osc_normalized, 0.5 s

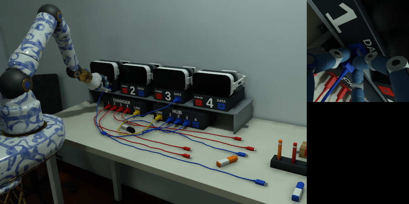R 672 162 131, 82 -2 -57, 27 -87 41, 11, tips 0 -20 145, 1 0 137, -17 9 146. Base. Camera -526 -1036 612, 76 56 -33, 58 -81 -6

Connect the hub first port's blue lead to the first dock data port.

[-0.141, 0.008, 0.005, 0.000, 0.001, 0.014, 0.66, 0.000, -0.018, 0.007, 0.084, 0.051, 0.046, -0.007, 0.009, 0.006, 0.000, 0.000, 0.000]
